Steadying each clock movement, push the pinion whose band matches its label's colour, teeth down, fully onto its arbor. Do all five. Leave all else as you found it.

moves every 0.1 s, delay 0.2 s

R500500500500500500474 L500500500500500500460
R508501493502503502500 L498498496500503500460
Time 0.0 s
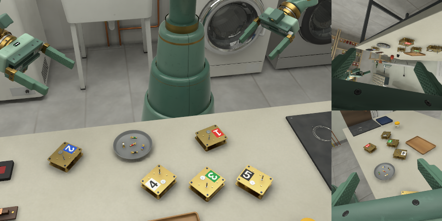C541 R439608407587540473474491404110e402551484 L566628470432554451558499419110e608572564

R520503482505507506500 L493495490500508500460
R528506473507510508500 L489495483501513500460
R533509468507511508500 L487496478501515501500
R535511466507511507500 L484497474501516501500
R535511466506511506500 L482498472500516501500
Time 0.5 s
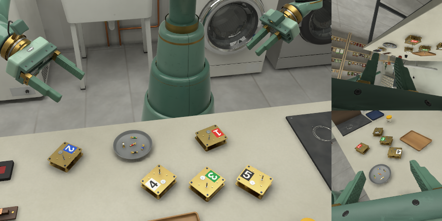C541 R450611396579552466462496407084e406553481 L562626463424554464543500410030e610573551

R534511467505510507500 L481498471500516502500
R535512467505510507500 L480498471500515502500
R535513466505511507500 L482498472500515502500
R535513467505512507500 L483498474500516502500
R533512469505513507500 L485499477499515503500
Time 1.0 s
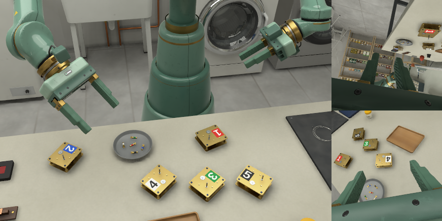C541 R472618375563566458443501418084e422555466 L551625445414550491510501401030e603572520

R529511472505513507500 L488499481499513503500
R520507480503510506500 L492499489500509501500
R508502492
hold
L500500502500500500500
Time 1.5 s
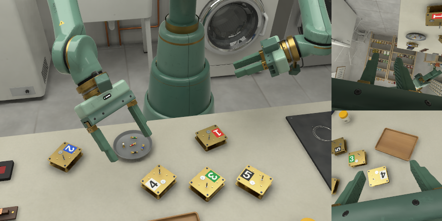C541 R483622365549573453431500428084e439553456 L546625438412547506493500400030e592563498

R500500500
hold
hold
hold
R500498501 L500499500
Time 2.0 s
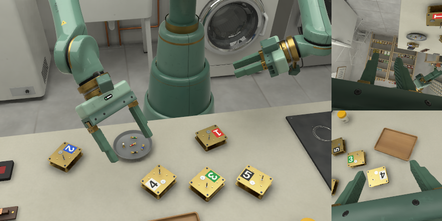C541 R483622365549573453431500428084e439553456 L546625438412547506493500400030e592563498

Re498504501 Le502505503
hold
Re495505500 Le506509505
Re492506500 Le506512507
Re492507500 L500499501e506514507
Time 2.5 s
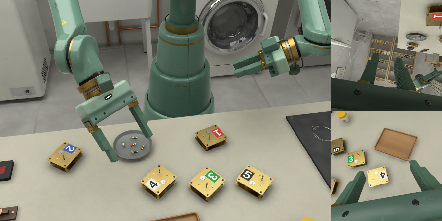C541 R483622365549573452431500428084e438555456 L546625438412547506493500400030e593565499

Re492506500 Le507512506
R500499500e492507500 L500499500500500500500e507513505
Re491509500 Le507514506
Re491509500 Le508515506
Re490510499 Le508516505
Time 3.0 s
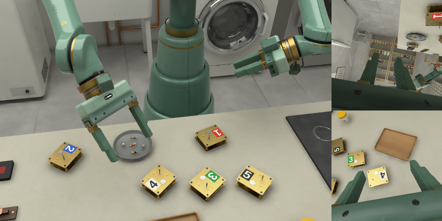C541 R483622365549573452431500428084e433559456 L546625438412547506494500400030e597573502

Re490510499 Le509517505
R500498500e490511499 Le509517504
Re490511498 Le509517503
Re490511498 Le509518503
R500499500e490512498 Le509518503
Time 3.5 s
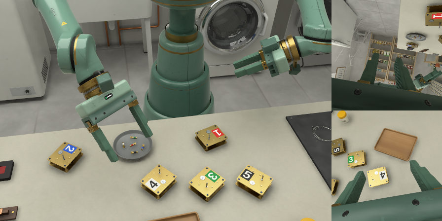C541 R483622365549573452431500428084e427565456 L546625438412547506494500400030e602582505

Re491513498 Le510519502
Re491513497 L500499500e510519501
Re491512497 Le510518500
R500499500e492512497 Le509518500
Re493512497 Le509517499
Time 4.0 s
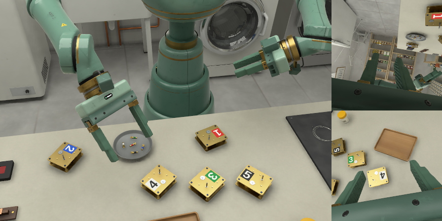C541 R483622365549573452431499428084e422572454 L546625438412547506493500400030e607593506

Re493512496 Le509517499
Re493512496 Le509517498
Re494513496 L500499500e509517498
Re494512496 Le508516497
R500499500e494511496 Le508516497
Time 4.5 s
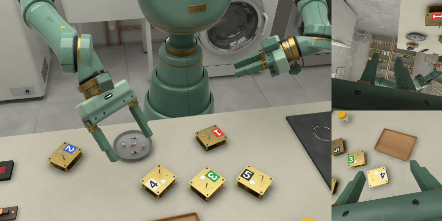C541 R483622365549573452431499428084e417579453 L546624438412547506493500400030e612602505

Re495512495 Le508516496
Re495513495 Le509516496
Re495512495 Le509516495
Re495512495 Le508516495
Re496513495 Le508515494
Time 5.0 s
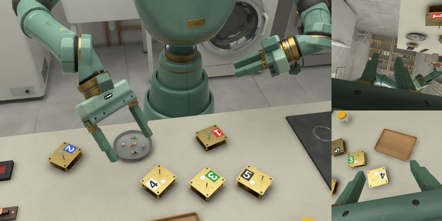C541 R483622365549573452431499428084e414586450 L546625438412547506493500400030e617611502

R500499500e496512495 Le508515494
Re496512494 Le508515494
Re496512494 Le508515493
R500500500e497512494 Le508515492
Re497513494 Le507515492
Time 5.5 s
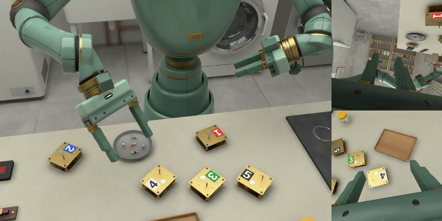C541 R483622365549573452431499428084e412593448 L546625438412547506493500400030e622619498

Re497513494 Le507515492
Re497512494 Le507514491
Re498512494 Le507514491
Re498512494 Le507513491
Re499510494 Le506511492
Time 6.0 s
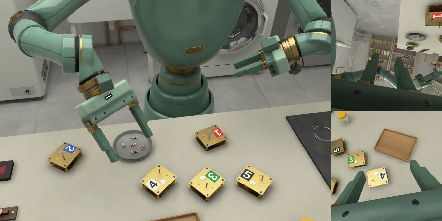C541 R483622365549573452431499428084e410600444 L546625438412547506493500400030e625627493

Re499509495 Le504510493
R500500500e499508496 L499500501e504509494
Re500507496 Le504508495
Re500506496 Le503507495
Re500506497 Le503506496
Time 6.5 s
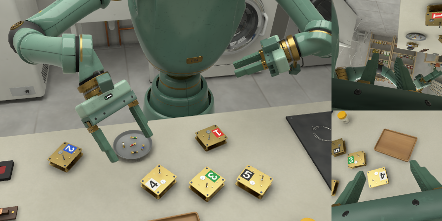C541 R483622365549573452431499428084e409605442 L546625438412547506493500400030e628632489

Re500505497 Le502506496
hold
Re500503498 Le502503498
hold
L500501500
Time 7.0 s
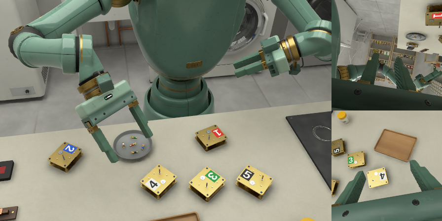C541 R483622365549573452431499428084e409607440 L546625438412547506493500400030e629635487

hold
hold
hold
R500497501 L488501495500499499500e499495490
R500495501501500499510 L474503489499499497500e495489479
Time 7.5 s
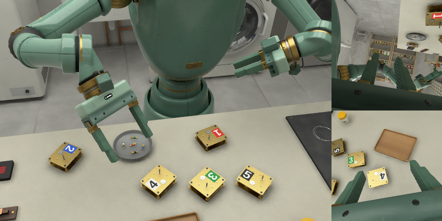C541 R483622365549573453431499428084e409607440 L546625438412547506493500400030e629635486

R499499500 L464506484499500496500
R500504500 L458508482500500496500
L455510481500499496500
L455512481499499496500
R500500500 L455513481499499496500e460501478
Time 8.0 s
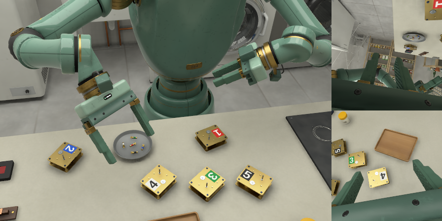C541 R483622365550573453431501428094e409608440 L526629429416553506493501400030e618631472

L455513481499499496500e458501481
L455514481499499497500e458499483
L455515482499499497500e458498485
L457516482499499496500e458496488
L457518482499499496500
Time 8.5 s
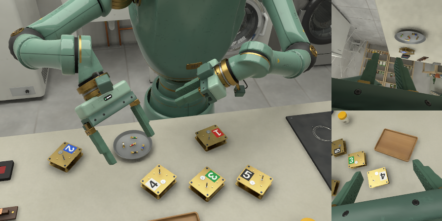C541 R483622365549573453431501428094e409608440 L502637418419559506493501400030e595630461

L457520483499498496500
L460523485499498496500
L468525488498499496500
L477524492
L488514496499499499500
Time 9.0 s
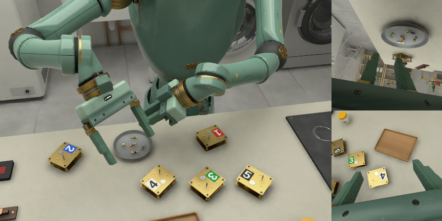C541 R483622365550573453431501428094e409608440 L479650409424565504494500400030e572626457

L497504499
hold
L500500501
hold
hold
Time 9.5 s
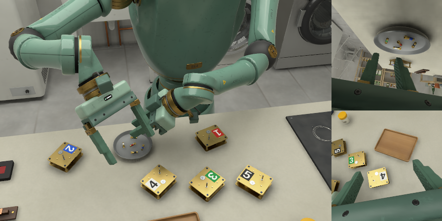C541 R483622365550573453431501428094e409608440 L477652408425566503495500400030e568626458

hold
R500499501
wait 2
L500504502500501500483
L500508503500502500500
L500509503
L500509503500501500500
L500509502
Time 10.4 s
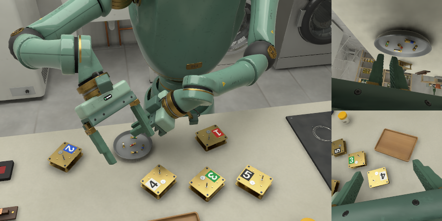C541 R483622365550573453431501428094e409608440 L477655409425566505493500400013e568628459

L500507501
L500506500
L500505501
L500504501
L500503501
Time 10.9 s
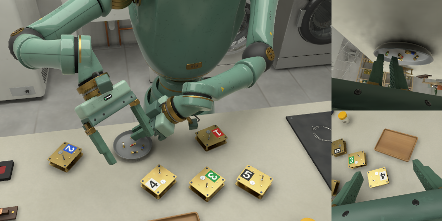C541 R483622365550573453431501428094e409608440 L477659409425566505493500400013e567629460

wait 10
L500501501
hold
hold
hold
L501500500
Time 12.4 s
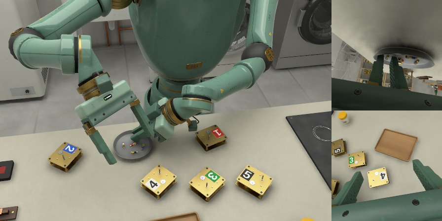C541 R483622365550573453431501428094e409608440 L477661410425565505493500400013e567630460

L501499500500500499487
hold
hold
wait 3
R507504503 L504490500
R515509505 L510479500498501500500
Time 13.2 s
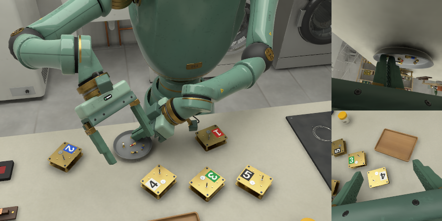C541 R483622365550573453431501428094e409608440 L477660410425566505493500400004e567629460

R520513506500500501500 L520473499491506500500
R523516506 L530470497483512500500
R524517506 L537470495477516499500
R523517507 L540472494474519499500
R523516506501500501500 L541475493473520498500
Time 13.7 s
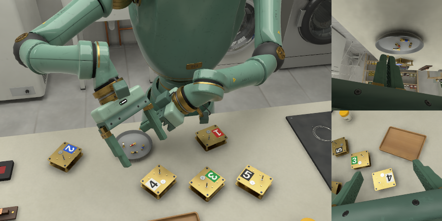C541 R492629367549574453431500428094e414612437 L488648408426567501481481404004e580627457

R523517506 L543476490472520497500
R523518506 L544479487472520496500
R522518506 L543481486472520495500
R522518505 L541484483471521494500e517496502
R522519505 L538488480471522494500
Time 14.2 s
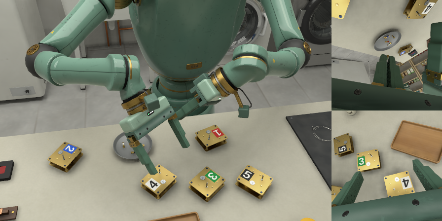C541 R505639371548575454431500428094e421618434 L511635403428569492448440439004e596624458

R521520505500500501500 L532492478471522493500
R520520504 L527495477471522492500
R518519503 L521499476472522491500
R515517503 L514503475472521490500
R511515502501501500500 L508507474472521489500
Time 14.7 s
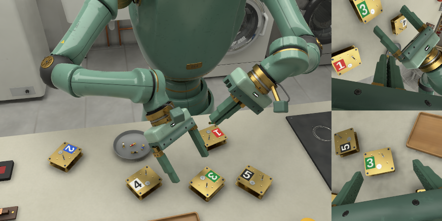C541 R517650373548575454431500428094e430625432 L530630391432571482427431505004e599621457

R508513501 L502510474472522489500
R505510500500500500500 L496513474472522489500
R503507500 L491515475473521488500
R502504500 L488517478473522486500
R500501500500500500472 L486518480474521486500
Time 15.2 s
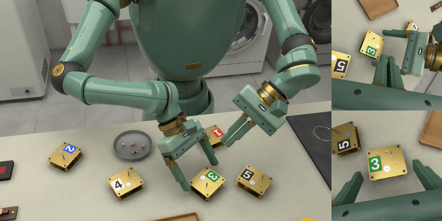C541 R522658373547576455430500428094e434628433 L532636376437572472432465565004e591620455

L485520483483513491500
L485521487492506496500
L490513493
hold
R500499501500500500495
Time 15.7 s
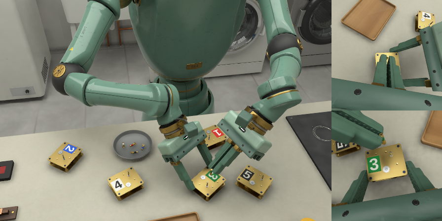C541 R522659373547576455430500428070e434628433 L525647367440573466450499587004e581618453

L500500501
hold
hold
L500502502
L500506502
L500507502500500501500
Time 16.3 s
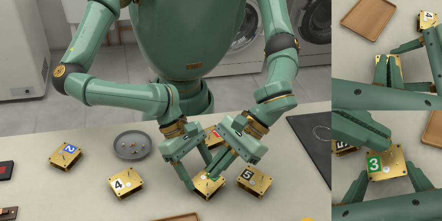C541 R522659373547576455430500428070e434628433 L524647367441573465449500586004e581618453

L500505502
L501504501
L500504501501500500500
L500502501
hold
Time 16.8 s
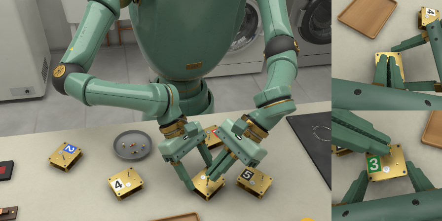C541 R522659373547576455430500428070e434628433 L524651367440572466449498586004e581620454

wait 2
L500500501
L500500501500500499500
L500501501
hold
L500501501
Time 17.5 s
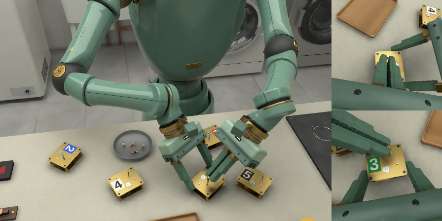C541 R522659373547576455430500428070e434628433 L525651367441573466449499586004e581620454

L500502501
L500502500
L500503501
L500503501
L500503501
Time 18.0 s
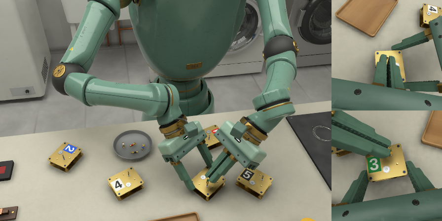C541 R522659373547576455430500428070e434628433 L525652367440573466449499586004e581620454

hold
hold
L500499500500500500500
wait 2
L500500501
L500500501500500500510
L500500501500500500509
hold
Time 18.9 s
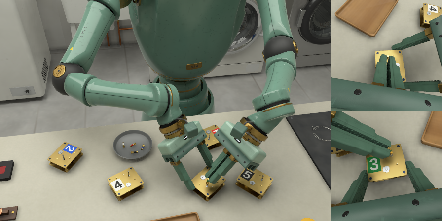C541 R522659373547576455430500428070e434628433 L525653367440573466449499586004e581621454

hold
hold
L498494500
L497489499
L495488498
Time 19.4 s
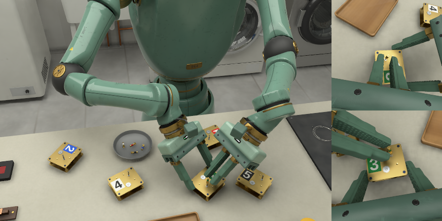C541 R522659373547576455430500428070e434628433 L524652367440573466449499586013e581620454

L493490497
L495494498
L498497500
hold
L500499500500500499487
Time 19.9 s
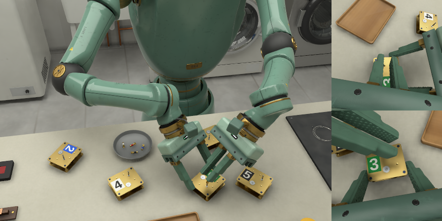C541 R522659373547576455430500428070e434628433 L522648366440573466449499586013e578617453

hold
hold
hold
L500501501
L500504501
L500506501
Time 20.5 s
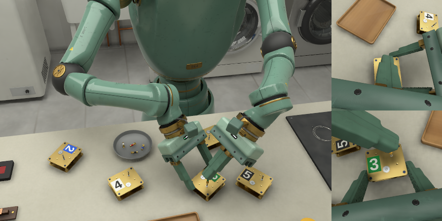C541 R522659373547576455430500428070e434628433 L522648366441573466449499586000e578616452

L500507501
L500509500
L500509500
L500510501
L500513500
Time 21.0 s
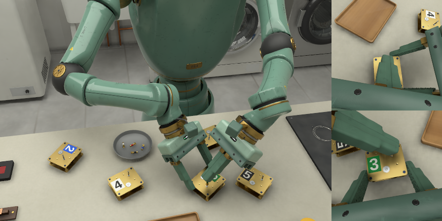C541 R522659373547576455430500428070e434628433 L522650366440573466449499586000e578617453

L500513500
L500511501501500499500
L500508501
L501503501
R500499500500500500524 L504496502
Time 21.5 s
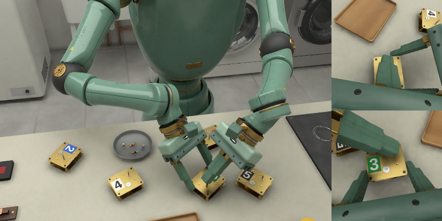C541 R522659373547576454430500428070e434628433 L522651366440572465449499586000e578618453

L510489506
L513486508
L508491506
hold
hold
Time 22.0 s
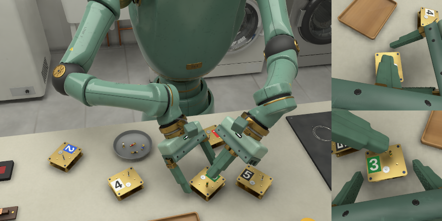C541 R522658373547576454430500428094e434628433 L526648368441573466449499586000e583620454

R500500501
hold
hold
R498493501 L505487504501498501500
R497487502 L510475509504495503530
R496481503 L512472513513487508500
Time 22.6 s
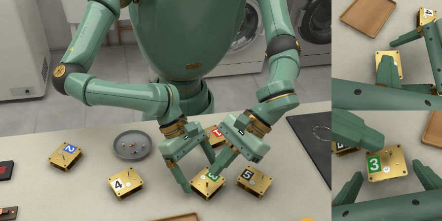C541 R522658373547576455430500428094e433628432 L526647368441573466449498586000e584620454

R494477502500499500490 L512475515522478513500
R491474500 L510478517527474515500
R490473499499499500500 L508481520528474515500
R490474498499498500500 L504484521528474515500
R489474495500498499500 L499488521528474514500
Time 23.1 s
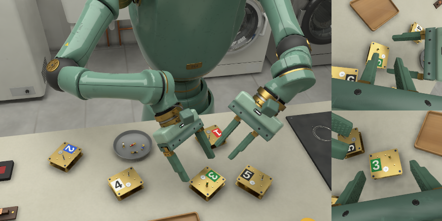C541 R519647373548575455431500428084e429622431 L532633376438572470427461556030e593620455

R488474493500498499500 L492493521529475513500
R488475493 L485496520529475513500
R487475492500498500500 L478500519529474513500
R486477490500498500500 L473505517529475512500
R486478488499498499500 L466509515530475512500
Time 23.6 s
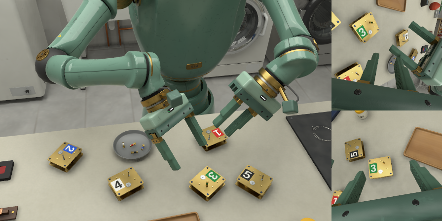C541 R511631369550575456434500425084e426614430 L527629388433570476433429480030e597622457

R486479488499498499500 L461512513530475511500
R486482488500498499500 L457515512530476510500
R488488489500498500500 L455518510529476510500
R493494494499498500500 L454521507529476509500
L454523505530477509500
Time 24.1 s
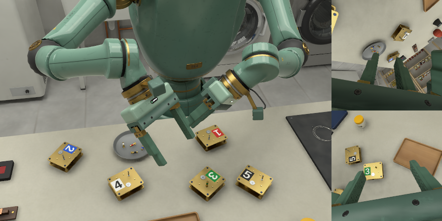C541 R504621363553574458437500422084e424609429 L505637395428568483471449419030e586626457

L457524504530477508500
L460525503529478507500
L467525501519485505500
L476524500508493502500e480500504
L488515500502497501500e491499501
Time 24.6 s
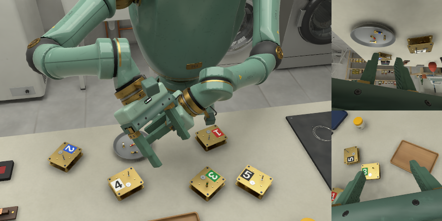C541 R503621362553573458438500422084e423608429 L483649396425565489510496401030e567627458

hold
L501500500
hold
R500499500 L500500500500500500483
L500502501
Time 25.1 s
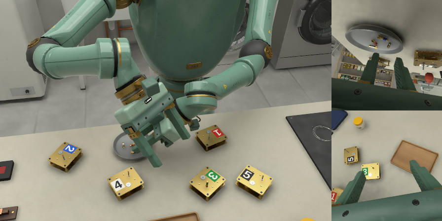C541 R503621362553573458438500422084e423608429 L478655396424564489515500401030e565626458

L500504501500501500500
L500505501
L500504501
L500505501
L500507501
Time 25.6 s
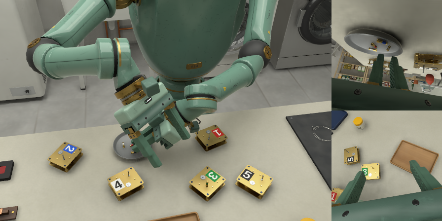C541 R503621362553573458438500422084e424608429 L478657396424564489514500401013e564627459

L500507500
L500506500
L500504500
L500502500
hold
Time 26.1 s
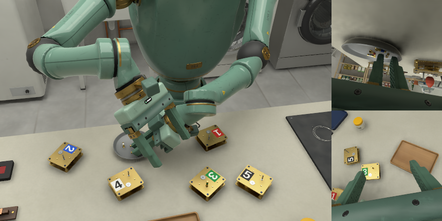C541 R503621362553573458438500422084e424608429 L478660396424564489514500401013e564628460

L501500500500500499500
hold
L500500501
hold
hold
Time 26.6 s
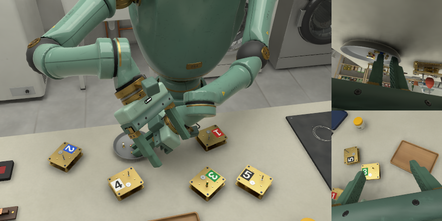C541 R503621362553573458438500422084e424608429 L478661396425565489514500401013e563628459

L500500500500500500487
hold
hold
hold
hold
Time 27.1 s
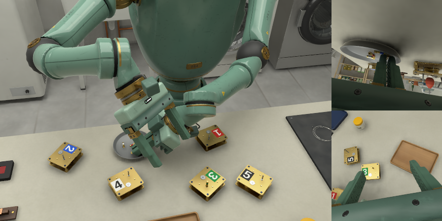C541 R503621362553573458438500422084e424608429 L478661396425565490514500401003e563627459

hold
R508505503 L505490503
R517510506 L512480505498501500500
R523513508 L522476510490508498500
R525515509500501500500 L532475514481515496500
R527516509 L540477515475519494500
R527517509 L544480515473521493500
